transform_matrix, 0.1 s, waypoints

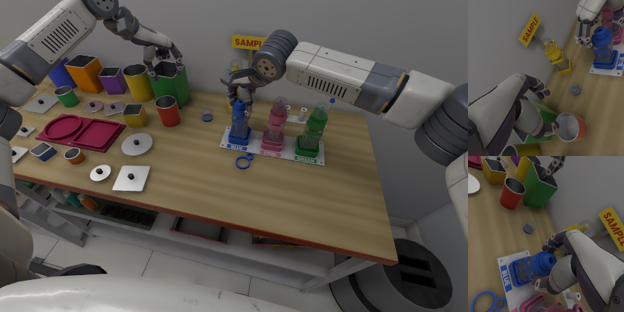R 613 111 134, 0 -1 -100, 73 68 -1, 57, tips 15 11 124, 24 83 126, 6 83 125, -10 40 66, -21 39 60. L 649 349 193, 1 0 -100, -76 65 0, 54, tips 15 -12 124, 24 -81 126, 6 -82 125, -10 -40 66, -22 -39 59. Base. Camera 123 17 535, 60 14 -78, 23 -97 0
right matrix: -0.683 0.730 0.001 0.613 0.730 0.683 -0.011 0.111 -0.008 -0.007 -1.000 0.134; gripper: 0.057; thumb: 0.015 0.011 0.124; index: 0.024 0.083 0.126; middle: 0.006 0.083 0.125; ring: -0.010 0.040 0.066; little: -0.021 0.039 0.060
left matrix: -0.647 -0.763 0.006 0.649 -0.763 0.647 0.003 0.349 -0.006 -0.002 -1.000 0.193; gripper: 0.054; thumb: 0.015 -0.012 0.124; index: 0.024 -0.081 0.126; middle: 0.006 -0.082 0.125; ring: -0.010 -0.040 0.066; little: -0.022 -0.039 0.059
base: 0.000 0.000 0.000

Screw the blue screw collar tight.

right matrix: -0.831 0.556 -0.001 0.614 0.556 0.831 -0.001 0.112 0.000 -0.001 -1.000 0.134; gripper: 0.058; ring: -0.010 0.040 0.065; little: -0.022 0.040 0.059
left matrix: -0.647 -0.763 0.005 0.649 -0.763 0.647 0.003 0.349 -0.006 -0.002 -1.000 0.193; thumb: 0.014 -0.012 0.124; index: 0.024 -0.082 0.126; middle: 0.006 -0.082 0.126; ring: -0.010 -0.040 0.065; little: -0.021 -0.040 0.059
